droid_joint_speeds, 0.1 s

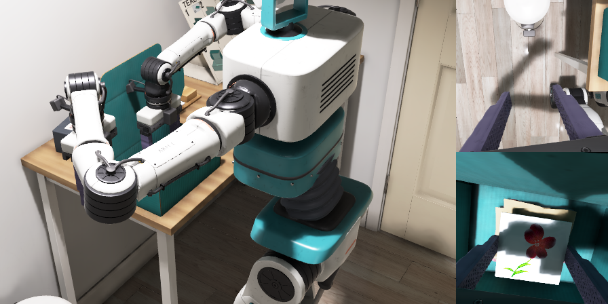R joints 83 5 -98 92 -97 83 -92, 391 44 75, 0 -1 -100, 0 -100 1, 99. L joints 87 86 -79 129 -85 97 -131, 321 362 198, 0 1 -100, 11 -99 -1, 64. Torso joints 373. Base. Camera -549 1179 1106, 45 -69 -57, -84 -54 0

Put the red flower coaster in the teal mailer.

[-0.04, 0.01, -0.04, 0.01, -0.04, -0.04, 0.01, 0.31, 0.00, 0.00, 0.00, 0.00, 0.00, 0.00, 0.00, 0.50, 0.000, 0.000, 0.000, 0.00]
